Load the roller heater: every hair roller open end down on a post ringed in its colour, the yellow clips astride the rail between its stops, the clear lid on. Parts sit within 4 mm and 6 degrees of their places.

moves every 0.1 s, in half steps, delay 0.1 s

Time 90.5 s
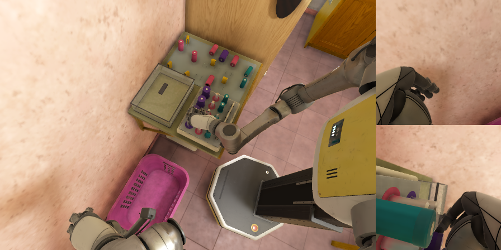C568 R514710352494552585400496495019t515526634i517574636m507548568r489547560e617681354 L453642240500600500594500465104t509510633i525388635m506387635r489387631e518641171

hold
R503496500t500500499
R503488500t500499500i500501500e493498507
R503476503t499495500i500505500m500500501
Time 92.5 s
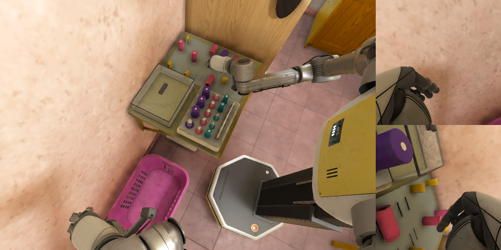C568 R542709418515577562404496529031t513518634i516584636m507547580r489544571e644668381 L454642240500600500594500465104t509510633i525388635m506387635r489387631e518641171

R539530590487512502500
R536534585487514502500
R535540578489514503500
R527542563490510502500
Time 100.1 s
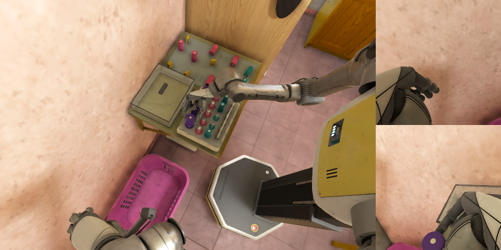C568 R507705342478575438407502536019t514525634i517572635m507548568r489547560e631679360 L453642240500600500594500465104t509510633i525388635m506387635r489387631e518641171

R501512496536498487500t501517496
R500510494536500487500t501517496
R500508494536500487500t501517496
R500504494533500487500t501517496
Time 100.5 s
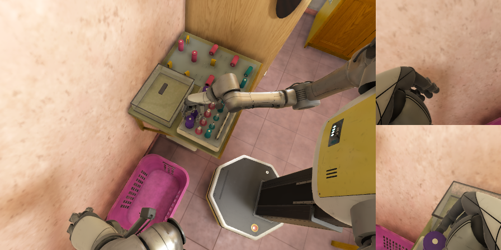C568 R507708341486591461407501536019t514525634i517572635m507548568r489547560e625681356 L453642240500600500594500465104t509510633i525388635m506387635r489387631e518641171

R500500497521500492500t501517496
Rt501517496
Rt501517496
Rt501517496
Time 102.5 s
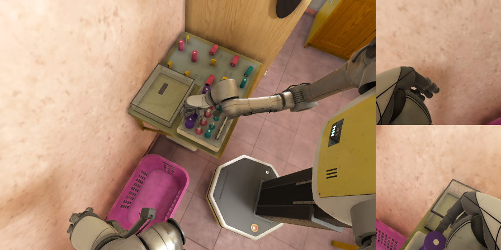C568 R508708341491596473407501536022t514523634i517575635m507548568r489547560e622681354 L453642240500600500594500465104t509510633i525388635m506387635r489387631e518641171

R512462525496502502500t500499500
R522458547494502503500m500500507r500499506
R530462571494502503500i499500500m500500506r500499506
R538476586493504502500m500500505
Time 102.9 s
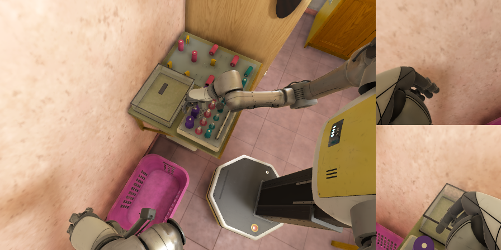C568 R510700346489595471407500537027t514521634i517580635m507547574r489545566e623680358 L453642240500600500594500465104t509510633i525388635m506387635r489387631e518641171

R541488592492504503500r500499503
R541496592493504505500
R541504594494504503500m500500501r500499501
R541512594494502503500
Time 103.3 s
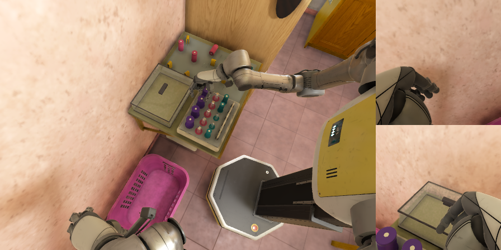C568 R518697366486593466408500539026t514521634i516580635m507547579r489544571e633676369 L453642240500600500594500465104t509510633i525388635m506387635r489387631e518641171

R541518592494502503500
R539524590494504503500
R538528589494504503500
R538534586494504503500
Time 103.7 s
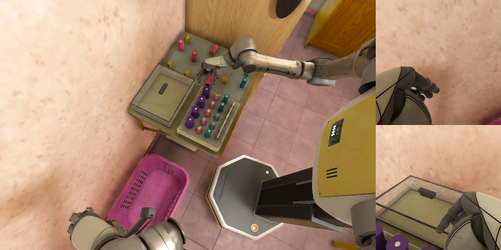C568 R526701386483591462409500541026t514521634i516580635m507547580r489543571e644669379 L454642240500600500594500465104t509510633i525388635m506387635r489387631e518641171

R538542583494504503500
R536552579494504503500
R531558569496504502500
R525562556497504503500e495496506
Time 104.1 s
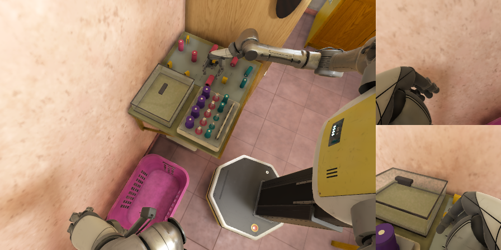C568 R534711404480588458410500543026t514521634i516580635m507547580r489543571e650663385 L454642240500600500594500465104t509510633i525388635m506387635r489387631e518641171

R519560539497504503500e489504498
R511552521
R506540508500502500500
R504528501
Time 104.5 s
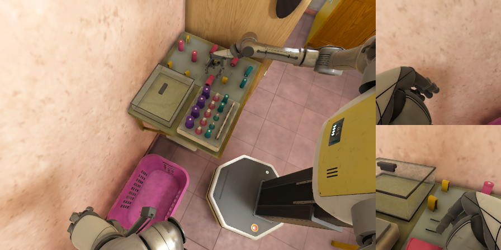C568 R538724414478587456411500545026t514521634i516580635m507547580r489543571e649663386 L454642241500600500594500465104t509510633i525388635m506387635r489387631e518641171

R503518500500500500500
R503514500
R501508499
hold
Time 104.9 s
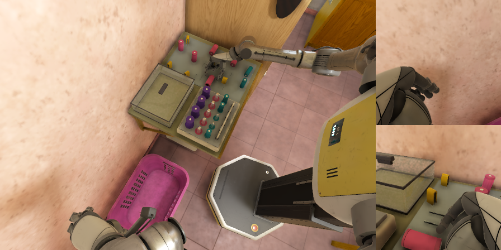C568 R538729414478587455411500545026t514521634i516580635m507547580r489543571e647664386 L454642240500600500594500465104t509510633i525388635m506387635r489387631e518641171

hold
R501498499
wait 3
R499498499
hold
hold
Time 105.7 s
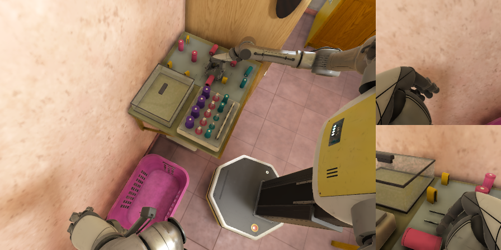C568 R538730414478587456411500545026t514521634i516580635m507547580r489543571e647664385 L454642241500600500594500465104t509510633i525388635m506387635r489387631e518641171

hold
R501500499t500504500i500496500
R501502499t501505500i500495500
R501502499t501505500i500495500
R501502499t501505500i500494500
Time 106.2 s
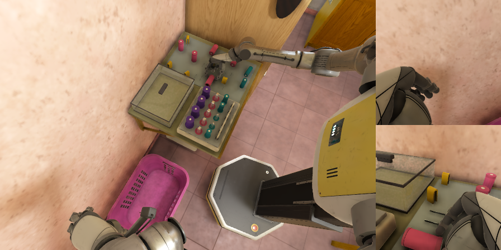C568 R538730414478587456411500545020t514525634i516576636m507547580r489543571e647664385 L454642240500600500594500465104t509510633i525388635m506387635r489387631e518641171

R501500499499500501500t501504500i500494500
Rt501504500i500494500
Rt500500499i500498500
Rt500506498i501494498m499500499r500500499
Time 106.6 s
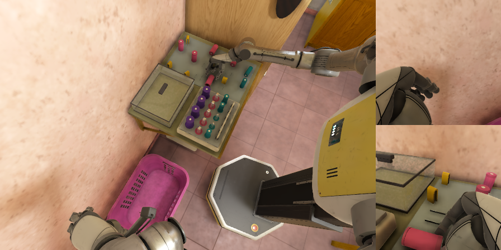C568 R538731414477586455411500545015t515528634i516571636m507547580r489543571e646664385 L454642240500600500594500465104t509510633i525388635m506387635r489387631e518641171

Rt501511497i502489496m500500497r500500497
R501494499t501515497i502486496m500500496r500500497
R501488499t501515497r500500497
R501482499503500500500t501514497m500500497r500500497
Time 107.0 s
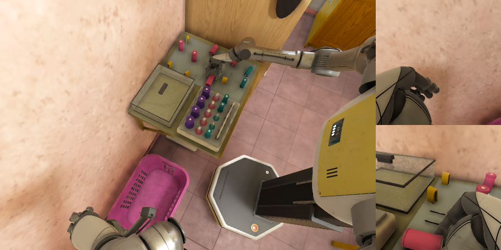C568 R538730414477586455411500545013t515529634i517570635m507547577r489543568e647664385 L454642241500600500594500465104t509510633i525388635m506387635r489387631e518641171

R503470497508498500500t501514496m500500497r500500497
R501454493514496499500t501513496m500500497r500500497
R499432486521492498500t501513496m500500497r500501497
R498416479530488497500t501513497m500500497r500501497
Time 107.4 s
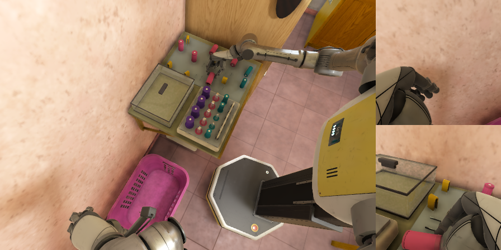C568 R538722413479590462410497543013t515530634i516570635m507547573r489543564e649663385 L454642241500600500594500465104t509510633i525388635m506387635r489387631e518641171

R496414469534486496500t501513497m500500497
R494420459534486496500t501513497m500500497r500501498
R489428450535486497500t501514497m500501497
R489438441535486497500t501514497r500501499
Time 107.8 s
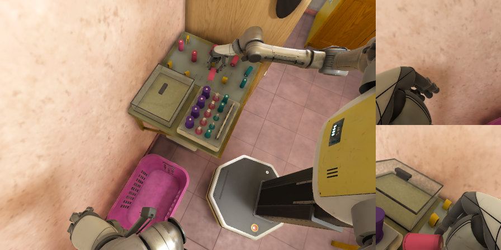C568 R536704407484598484406490532013t515529634i516570635m507548569r489545561e653662385 L454642240500600500594500465104t509510633i525388635m506387635r489387631e518641171

R489446435535488497500t501514497r499502499
R489454433535488497500t501514496
R488462430535486497500t501514496
R487470426535486494500t501513496
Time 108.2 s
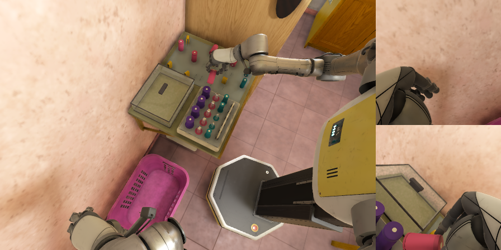C568 R534693394487599511403485520013t515530634i516570635m507548568r489547560e651666381 L453642240500600500594500465104t509510633i525388635m506387635r489387631e518641171

R488478424535486494500t501513497
R487484423535486497500t501513497
R488490421535486497500t501513497
R490494423535488497500t501514497
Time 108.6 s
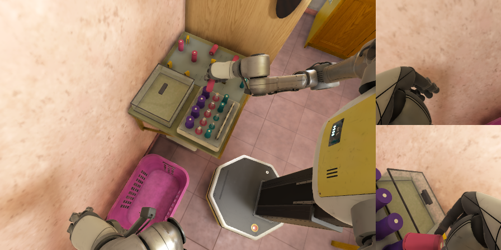C568 R531689378488592536401485505013t515530634i516570635m507548568r488547560e644671374 L453642240500600500594500465104t509510633i525388635m506387635r489387631e518641171

R490498423534488496500t501514497
R490502423534486496500t501513496
R488506424535486497500t501513496
R488512427535486497500t501513496
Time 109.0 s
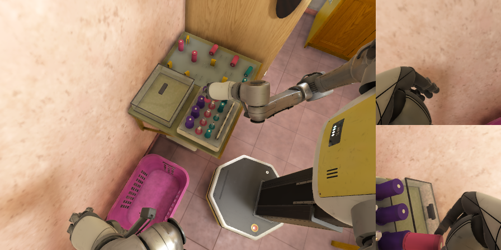C568 R528688361486580558401488492013t515530634i516570635m507548568r488547560e637676365 L453642240500600500594500465104t509510633i525388635m506387635r489387631e518641171

R490514428535486497500t501513497
R491518432534488496500t501513497
R493520442534488496500t501513497e471508481
R495522452532488497500t501513497e474504493
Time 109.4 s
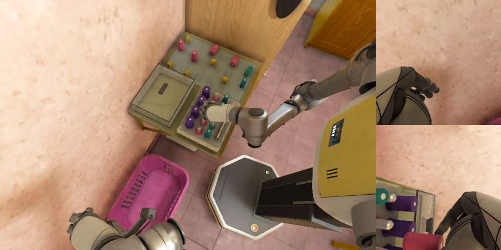C568 R525691346481562576402495480013t515529634i516570635m507548568r488547560e631680357 L453642240500600500594500465104t509510633i525388635m506387635r489387631e518641171

R499524475521490498500t501513497
R501522493510494498500t501513497
R504512501t501514497
R503502503500500500500t501514497
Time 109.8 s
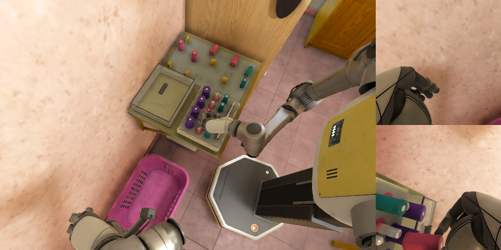C568 R524695341477550583404500474013t515529634i516570635m507548568r488547560e628680357 L453642240500600500594500465104t509510633i525388635m506387635r489387631e518641171

Rt501513497
Rt500513496
Rt500513496
Rt500513496
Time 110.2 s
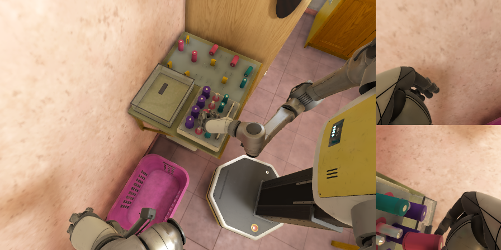C568 R524695341477550583403500474013t515530634i516570635m507548568r488547560e628680357 L453642240500600500594500465104t509510633i525388635m506387635r489387631e518641171

Rt500513497
R504500504t500513497
Rt500513497
Rt500514497
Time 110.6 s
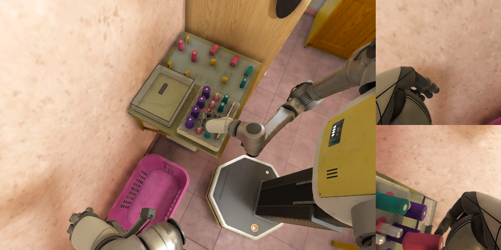C568 R524695342477550583403500474013t515529634i516570635m507548568r488547560e628680357 L453642240500600500594500465104t509510633i525388635m506387635r489387631e518641171

Rt500514497
Rt500514497
R501496501493500499500t500513496
R503494503477500498500t500513496
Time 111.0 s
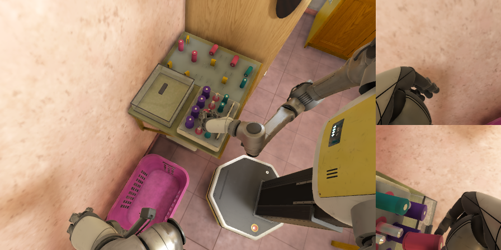C568 R524695342477551583403500474013t515530634i516570635m507548568r488547560e628680357 L453642240500600500594500465104t509510633i525388635m506387635r489387631e518641171

R503494506467500497500t500513496
R503494506467500497500t500513497
R503496503474500498500t500513497
R503502503487500499500t500513497
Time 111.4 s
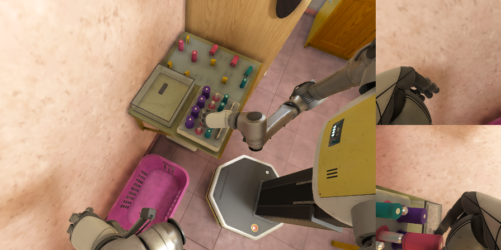C568 R524695342479568570403496474013t515529634i516570635m507548568r488547560e630680357 L453642240500600500594500465104t509510633i525388635m506387635r489387631e518641171

R501510501t500514497
R501520501t500514497
R503528500t500514497
R504528501t500513496
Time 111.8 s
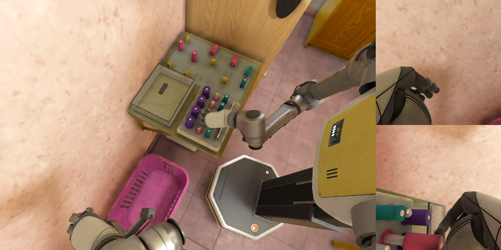C568 R524699342479571568403496474013t515530634i516570635m507548568r488547560e631680357 L453642240500600500594500465104t509510633i525388635m506387635r489387631e518641171

R504526501t500513496
R501526501t500513496
R501524501t500513497e499498507
R501522501t500513497
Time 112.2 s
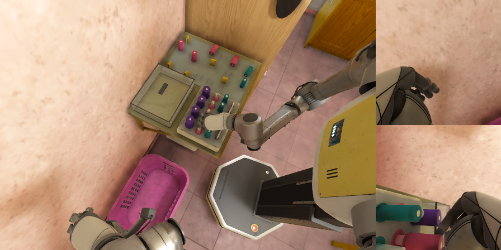C568 R524705342479571568403496475013t515530634i516570635m507548568r488547560e633680357 L453642240500600500594500465104t509510633i525388635m506387635r489387631e518641171

R503518503t500513497
R504512501t500514497
R503506500t500514497
R503502500t500514497
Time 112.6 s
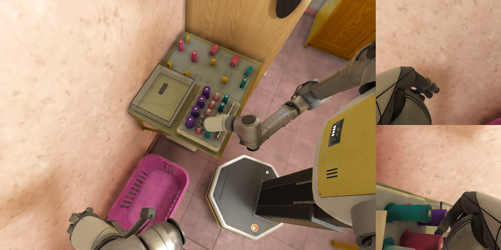C568 R524709342479571568403496475013t515529634i516570635m507548568r488547560e633679358 L453642240500600500594500465104t509510633i525388635m506387635r489387631e518641171

Rt500513496
Rt500513496
Rt500513496
Rt500507499i501493499
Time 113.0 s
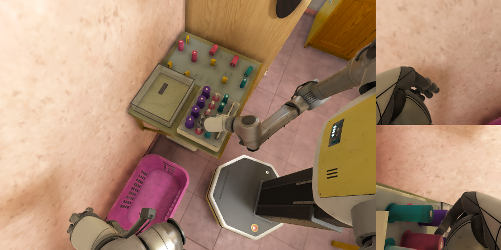C568 R524709342479571568403496474013t515529634i516570635m507548568r488547560e633679358 L453642240500600500594500465104t509510633i525388635m506387635r489387631e518641171

R501500501t500500501i500500501
Rt500499500i500501500
hold
R503494500t500499499i500500499
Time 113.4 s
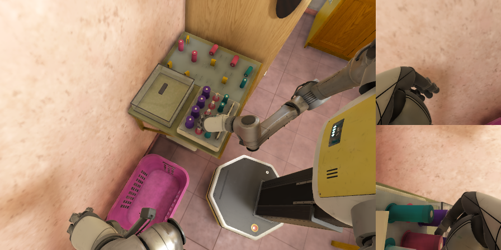C568 R524709342479571568403496474016t515528634i516572636m507548568r488547560e633679358 L453642240500600500594500465104t509510633i525388635m506387635r489387631e518641171

R503488500t500499500i500501500
R503478506499502501500t499495500i500505500m500500501
R503470514497506500500t499494500i500508500m500499506r500498505
R506466535496512499500m500498508r500499505
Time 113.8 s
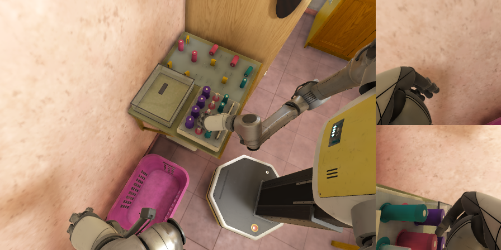C568 R524706343479571567403495476021t514525634i516575636m507548568r488547560e633679358 L453642240500600500594500465104t509510633i525388635m506387635r489387631e518641171

R510470563494516500500t500498500i500503500m500499508r501499506
R511478586494518500500m499500506r501499506e509488535
R513490599494518500500e512484543
R514498603494516500500m500500502r500499504e516484542
